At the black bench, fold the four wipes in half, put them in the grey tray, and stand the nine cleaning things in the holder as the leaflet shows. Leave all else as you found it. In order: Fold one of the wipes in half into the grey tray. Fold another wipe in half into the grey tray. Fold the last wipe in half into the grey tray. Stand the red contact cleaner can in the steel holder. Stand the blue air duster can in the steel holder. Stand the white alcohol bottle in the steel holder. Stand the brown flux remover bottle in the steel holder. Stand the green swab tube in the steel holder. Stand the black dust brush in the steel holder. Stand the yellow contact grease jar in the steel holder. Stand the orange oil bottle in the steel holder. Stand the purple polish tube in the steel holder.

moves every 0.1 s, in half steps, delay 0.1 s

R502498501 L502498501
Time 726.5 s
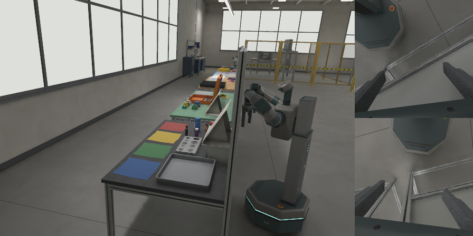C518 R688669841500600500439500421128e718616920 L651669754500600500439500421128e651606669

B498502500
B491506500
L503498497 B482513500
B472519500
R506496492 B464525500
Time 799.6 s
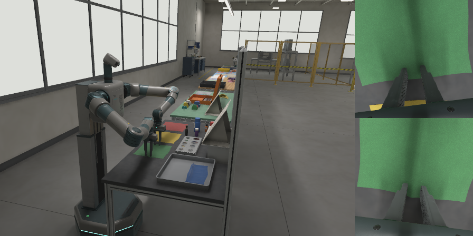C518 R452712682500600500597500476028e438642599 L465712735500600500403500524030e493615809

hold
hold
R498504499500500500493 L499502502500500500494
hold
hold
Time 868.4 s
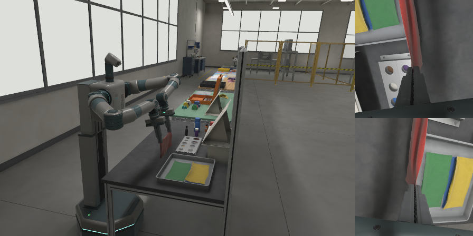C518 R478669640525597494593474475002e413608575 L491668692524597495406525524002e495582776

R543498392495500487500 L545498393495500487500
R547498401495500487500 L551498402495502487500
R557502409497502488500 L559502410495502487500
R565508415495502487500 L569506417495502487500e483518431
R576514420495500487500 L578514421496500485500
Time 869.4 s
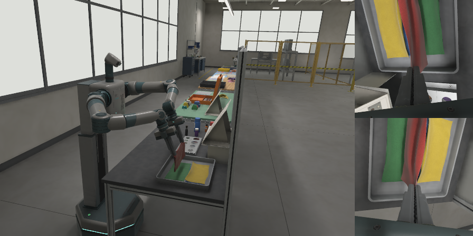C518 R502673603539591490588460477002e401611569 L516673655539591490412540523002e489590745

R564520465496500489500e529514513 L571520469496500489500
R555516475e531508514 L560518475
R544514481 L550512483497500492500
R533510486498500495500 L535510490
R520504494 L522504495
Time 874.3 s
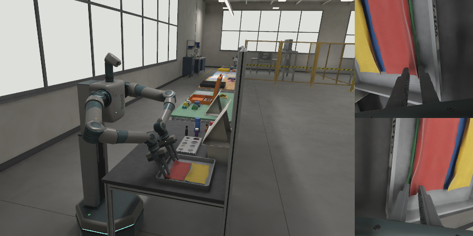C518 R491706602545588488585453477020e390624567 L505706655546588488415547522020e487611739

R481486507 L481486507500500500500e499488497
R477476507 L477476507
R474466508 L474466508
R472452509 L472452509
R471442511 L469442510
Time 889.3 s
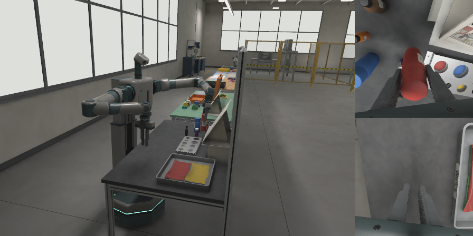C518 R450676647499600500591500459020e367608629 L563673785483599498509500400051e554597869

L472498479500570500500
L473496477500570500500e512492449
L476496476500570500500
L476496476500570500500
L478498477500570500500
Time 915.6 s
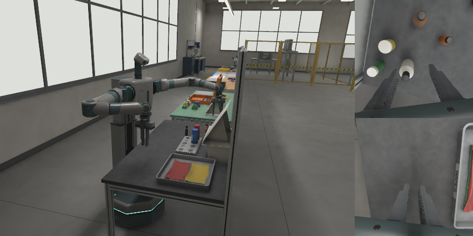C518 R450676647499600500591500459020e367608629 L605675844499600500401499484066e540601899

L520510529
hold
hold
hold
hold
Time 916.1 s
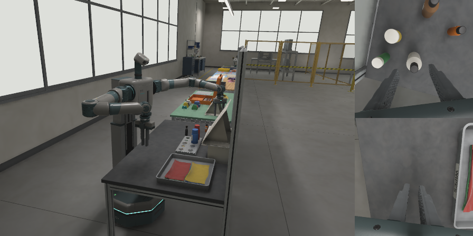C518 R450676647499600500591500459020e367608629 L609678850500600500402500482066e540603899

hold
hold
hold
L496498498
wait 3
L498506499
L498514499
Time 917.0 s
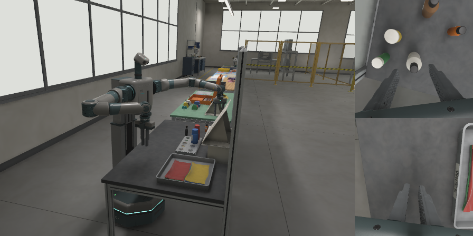C518 R450676647499600500591500459020e367608629 L609678849500600500402500482066e540603899

L497526501500498500500
L497538501
L497550501
L497562501
L497568501e507514490
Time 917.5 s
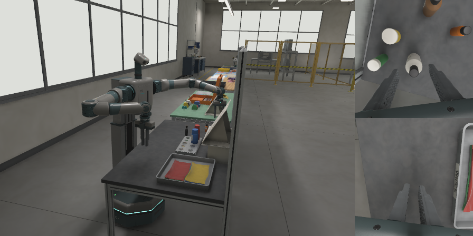C518 R450676647499600500591500459020e367608629 L609685849500600500402500481066e540605899

L497570501
L498564499
L498556499
L498544499
L497532501
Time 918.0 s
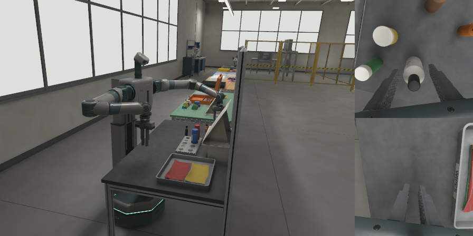C518 R450676647499600500591500459020e367607629 L609698849500600500402500481066e541608897

L497518501
hold
hold
L497500501500500500494
hold
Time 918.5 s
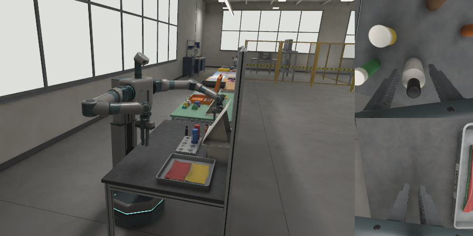C518 R450676647499600500591500459020e367607629 L609701849500600500402500481066e542609896

L497498501500500500494
hold
L498498499500500500494
hold
L500498500500500500494
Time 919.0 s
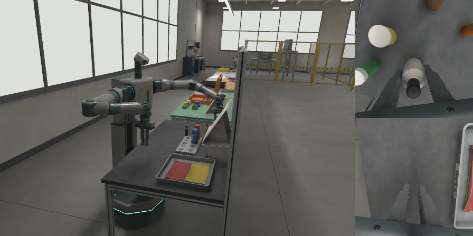C518 R450676647499600500591500459020e367607629 L609701849500600500402500481048e542609896

hold
L497498501500500500494
hold
L497498501501500498494
hold
hold
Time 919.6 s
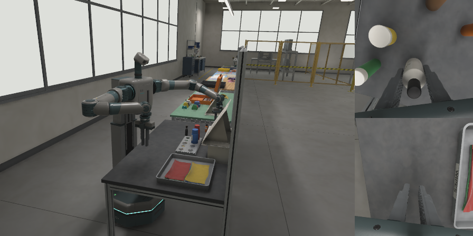C518 R450676647499600500591500459020e367607629 L609701849500600500402500481043e542609896

hold
L499484502
L499470502
L498448499
L496428498499502502500
L490408489499510502500
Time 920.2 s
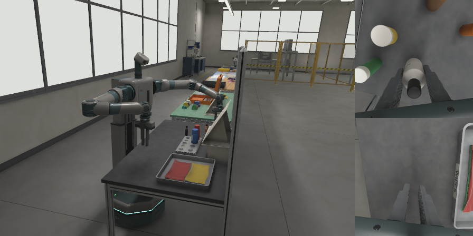C518 R450676647499600500591500459020e367607629 L609698850500600500402500481043e541608897

L484394477499522502500
L474390460500536500500
L465394447500548500500
L456406434500556500500
L450418422500560500500e510468483
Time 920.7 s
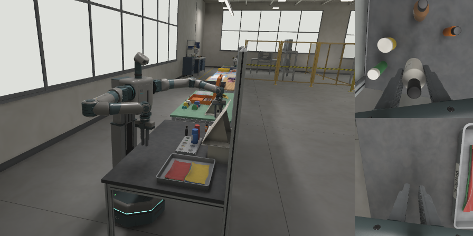C518 R450676647499600500591500459020e367607629 L606679844500600500400500497043e540603899

L444430411500560500500
L442438405500560500500
L439446402499560502500
L437452401499560502500
L436458398499560502500
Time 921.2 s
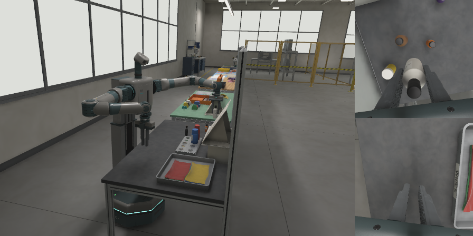C518 R450676647499600500591500459020e367607629 L596665827501600500407500537043e543598895

L436462398500560500500
L437468397500560500500e530476439
L435474396500562500500
L436478394500562500500
L434482393499564502500
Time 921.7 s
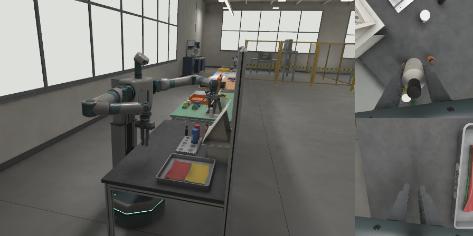C518 R450676647499600500591500459020e367608629 L584659807500600500430500571043e548594885

L436482394499564502500
L436484394499566502500
L436486394498566499500
L434488393498566499500e526486404
L437488392498564499500e523486401
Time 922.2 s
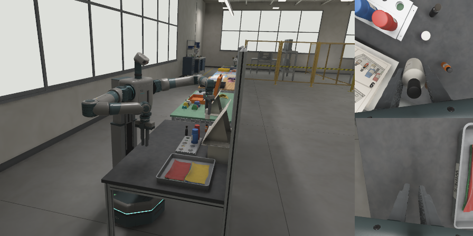C518 R450676647499600500591500459020e367608629 L572656786500600500467500595043e554592869

L437488392500564500500e521484397
L439490393500566500500
L440492391500566500500
L440494391499568502500
L442496392497568501500
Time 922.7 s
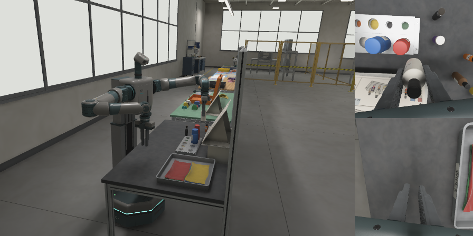C518 R450676647499600500591500459020e367607629 L560654764500600501512499599043e558589849

L442500390497568501500
L444502391498568499500e496500384
L445506389498568499500
L447508390498566499500
L448514393498566499500
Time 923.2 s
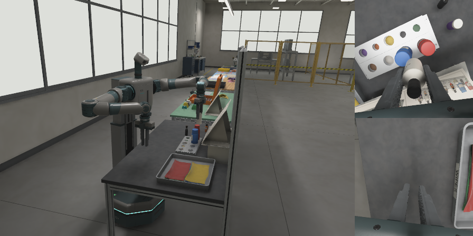C518 R450676647499600500591500459020e367607629 L549654742500600500555500584043e558589827

L452520399498568499500
L459532411498568499500
L465548427498566499500
L473572448498558499500
L482594468498546499500
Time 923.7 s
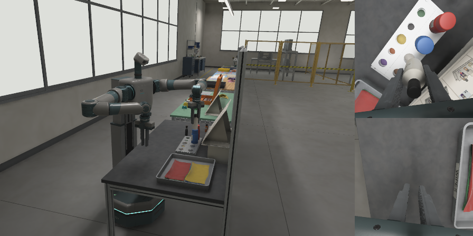C518 R449676647499600500591500459020e367607629 L540660723500600500586500550043e555593807

L490612484498530499500
L494618493e496566480
L496610498500508500500
L497594501
L497574503
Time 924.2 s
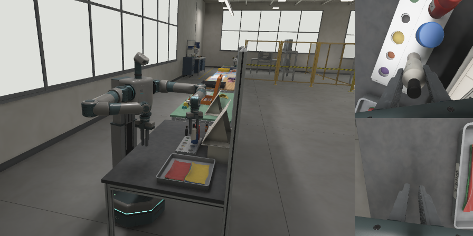C518 R450676647499600500591500459020e367607629 L538681718500600500595500531043e554605801

L498554504
L498532504
hold
hold
hold
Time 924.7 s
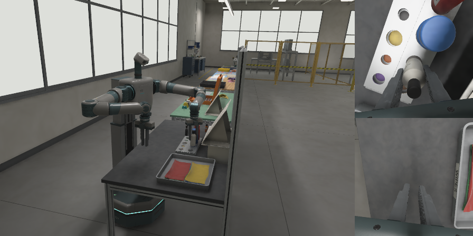C518 R450676647500600500591500459020e367607629 L537692718500600500595500530043e553611801

hold
hold
hold
L500498504
L499498506
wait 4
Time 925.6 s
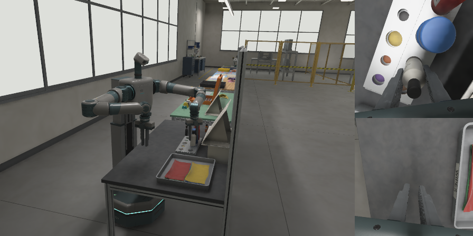C518 R450676647500600500591500459020e367607629 L537692718500600500595500530043e553612801

L499502502
L498506504
L498508504
L498506504
L500506504
L501506503
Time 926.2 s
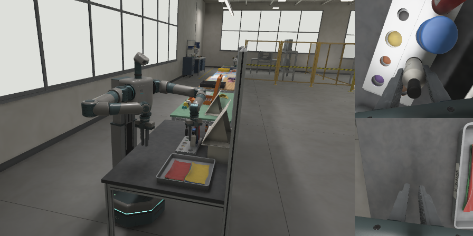C518 R450676647499600500591500459020e367607629 L537693718500600500595500530043e553612801

L499506502
L499506502
L499506502
L498506504498500499500
hold
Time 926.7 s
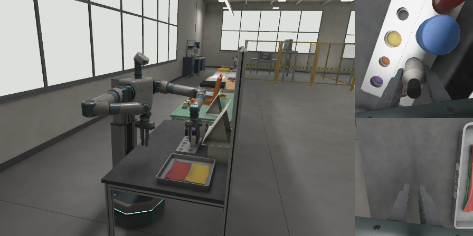C518 R450676647500600500591500459020e367607629 L537695718500600500595500530043e553613801

hold
hold
L499498502
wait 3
L499502502
L499508502
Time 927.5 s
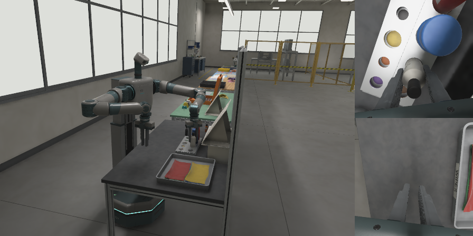C518 R450676647500600500591500459020e367607629 L537696718500600500595500530043e553614801

L499514502
L498516504
L498512504
L498510504
hold
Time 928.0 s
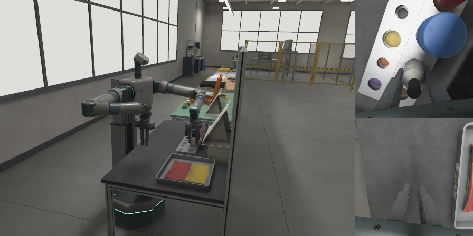C518 R450676647499600500591500459020e367607629 L537699718500600500595500530043e553616801

L499504502
L499502502
hold
hold
L501500503500500500513
hold
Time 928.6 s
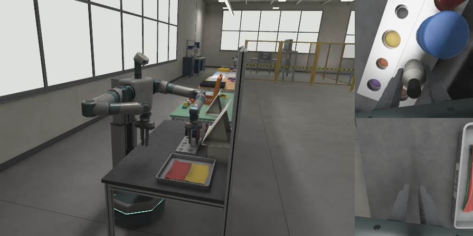C518 R449676647500600500591500459020e367607629 L537700718500600500595500530043e553616801

hold
L498498504
L498492504
L498480504
L499464502
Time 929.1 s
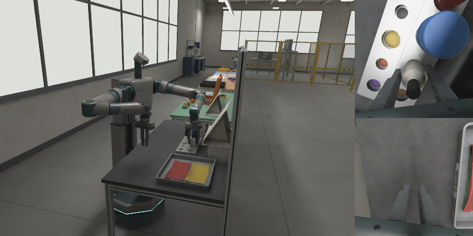C518 R450676647499600500591500459020e367607629 L537700718500600500595500530056e553616801

L499448502
L499436502
L498428504
L498424504
L498424504
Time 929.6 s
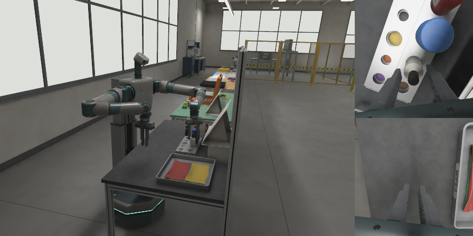C518 R450676647500600500591500459020e367607629 L537689718500600500595500530056e553611802

L499430502
L498442504
L500458504
hold
L499488502
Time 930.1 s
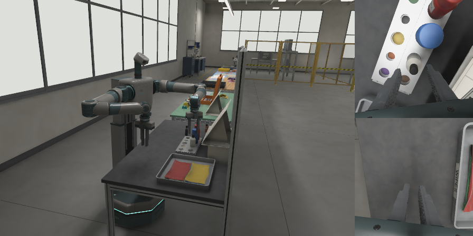C518 R449676647500600500591500459020e367607629 L537678718500600500595500530056e554604802

hold
hold
hold
hold
L502484510500494500503
L504472515500486500504
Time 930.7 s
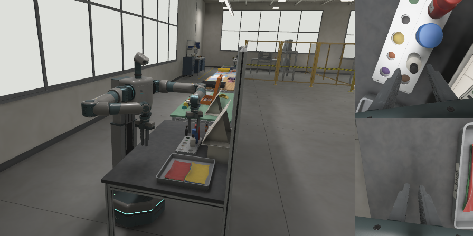C518 R450676647500600500591500459020e367607629 L537677718500600500595500530056e554603802

L508456526500476500500
L513450534500466500500
L518454548500454500500
L522462558500446500500
L526472569500440500500
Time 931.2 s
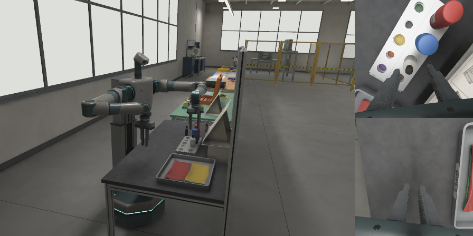C518 R449676647500600500591500459020e367607629 L540669724500600500587500549060e555599807

L528478574500438500500
L531482578500438500500e513484576
L531484580500438500500
L532486583499438502500
L534490584501436503500
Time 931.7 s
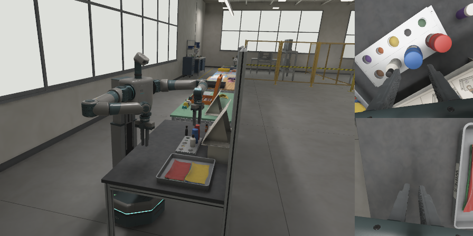C518 R450676647500600500591500459020e367607629 L546665738501600499560500580060e558595821

L538492585502436501500
L538494585502436501500
L540494586500438500500
L541496584500438500500
L542498585500438500500
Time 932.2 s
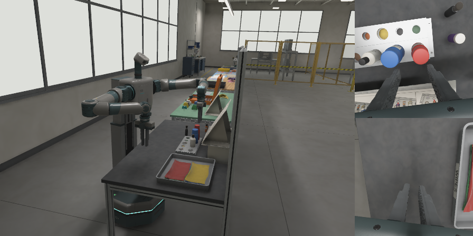C518 R450676647500600500591500459020e367607629 L553664754500600500520500598060e559595838

L545502584500436500500e493496578
L550504584500436500500e491500577
L552508583500436500500e489504576
L557510583500436500500e488510574
L558514584500438500500e487510567
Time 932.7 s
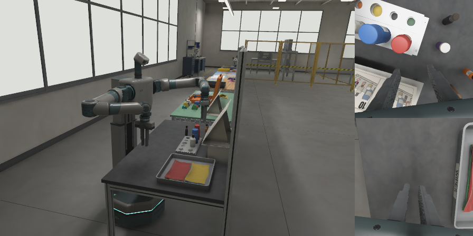C518 R449676647500600500591500459020e367607629 L563665770500600499477501597060e558595854

L560518585500438500500
L563520584500438500500
L566522583500436500500
L567522584500436500500
L569526584500436500500
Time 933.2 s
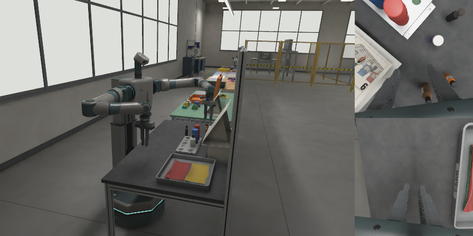C518 R450676647500600500591500459020e367607629 L575669786500600499438500579060e555597868

L573528586500438500500
L576534585500438500500
L576536583501438498500e487512534
L571540576501444498500
L562540566501452498500
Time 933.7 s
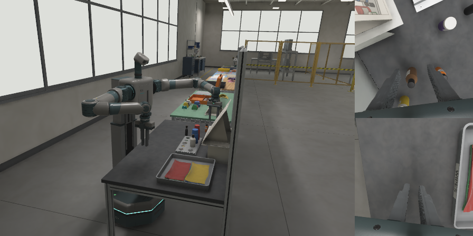C518 R450676647500600500591500459020e367607629 L590675802500600499411500546060e552601878

L549534551500464500500
L537528539500474500500
L522516523501484498500
L510508511501492498500
hold
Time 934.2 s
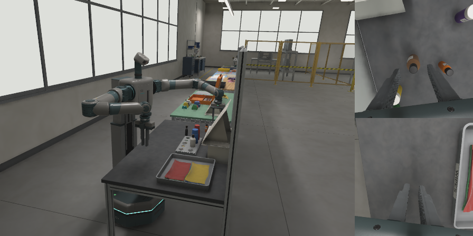C518 R450676647499600500591500459020e367608629 L599681811500600500403500526060e551603881

hold
L499498502
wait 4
L498498499
hold
hold
L497504501
L497512501
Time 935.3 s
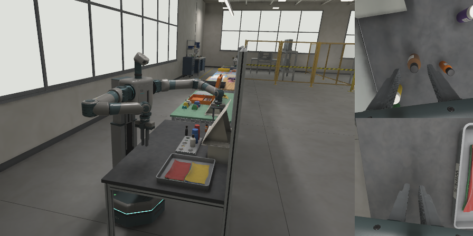C518 R450676647499600500591500459020e367608629 L599681811500600500403500525060e551603880

L497524501
L497534501
L498546499
L498554499
L497560501
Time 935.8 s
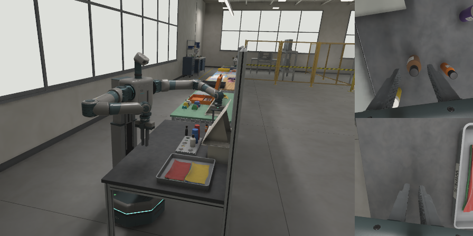C518 R450676647499600500591500459020e367608629 L599687810500600500403500525060e551606880

L497562501
L497556501
L497550501
L499538502
L499528502
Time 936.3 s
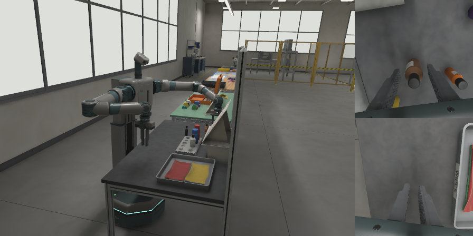C518 R450676647499600500591500459020e367608629 L599699810500600500403500525060e551611879

L499516502
L497508501
hold
L497500501500500500494
hold
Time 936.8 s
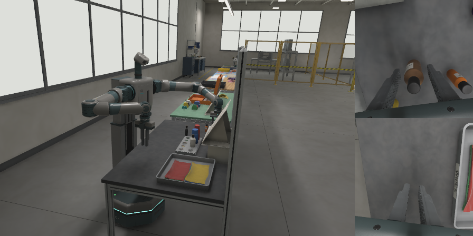C518 R450676647499600500591500459020e367608629 L599702810500600500403500525057e551612878

L497498501500500500494
hold
L499498502500500500494
hold
L499498502500500500494
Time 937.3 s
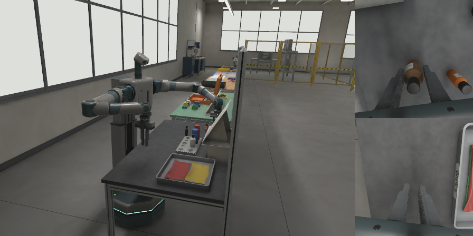C518 R450676647499600500591500459020e367608629 L599702811500600500403500525042e551612878

hold
L498498499500500500494
hold
L497498501500500500494
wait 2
L497486501
L497472501
L500448500
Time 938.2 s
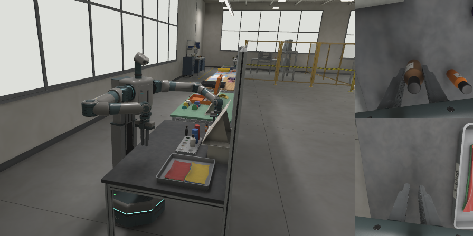C518 R450676647499600500591500459020e367608629 L599702811500600500403500525037e551612878

L497432501e501466503
L483414503500510500500
L464402508500520500500
L445398506500534500500
L431400502500544500500
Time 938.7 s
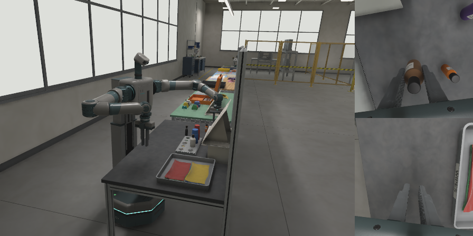C518 R450676647499600500591500459020e367608629 L597689811500600500404500529037e550606881

L422408488500550500500
L418416472499552502500
L417424456501552503500
L418432443501554503500
L419438432502554501500e517472462
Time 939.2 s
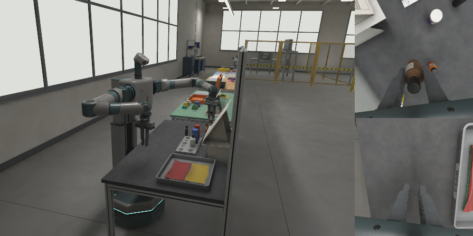C518 R450676647499600500591500458020e367608629 L583672808501600499418501557037e548600886

L419446426500554500500e521470448
L424452417500556500500e525468436
L426460411499558502500
L433466406499562502500
L438472399499564502500
